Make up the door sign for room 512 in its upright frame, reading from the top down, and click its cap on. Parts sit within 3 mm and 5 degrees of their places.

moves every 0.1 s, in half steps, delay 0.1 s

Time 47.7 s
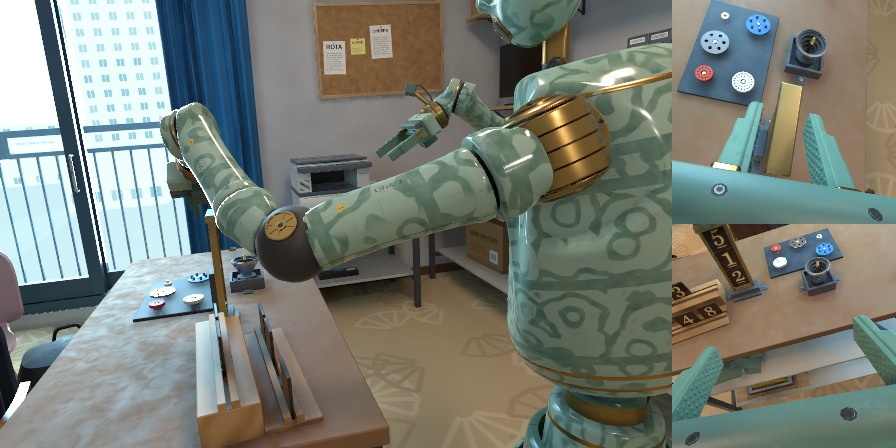C513 R526524513417555487485502599110e621525562 L436540467486570570598499520036e485537379

L504482491
L505462482
L508444469
L509438452
L514444438502500499500
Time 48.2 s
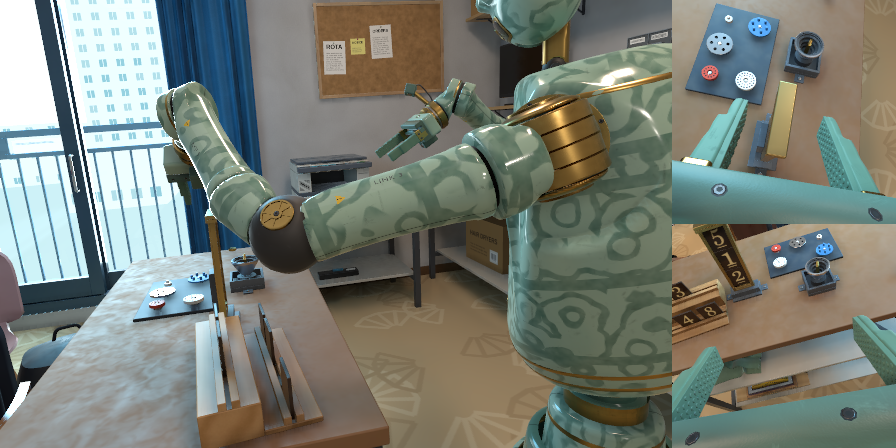C513 R526524513417555487485502599110e621525562 L438530460485571569598500521060e484531374

L516456429
L515466434500500500500
L514474444
L511482458
L508488469
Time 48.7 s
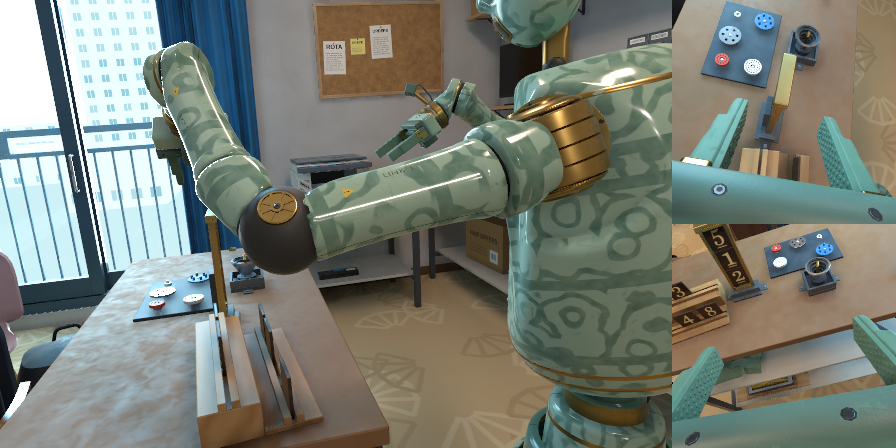C513 R526524513417555487485502599110e621525562 L441521445485570570598500521060e485528363

L504494484
L501496496
hold
hold
L502500499
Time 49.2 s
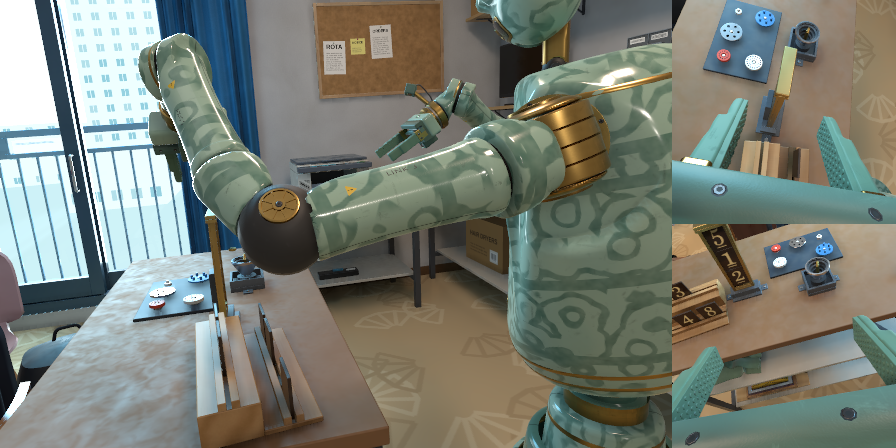C513 R526524513417555487485502599110e621525562 L442520442485570570598500521060e485528360

hold
hold
hold
hold
hold
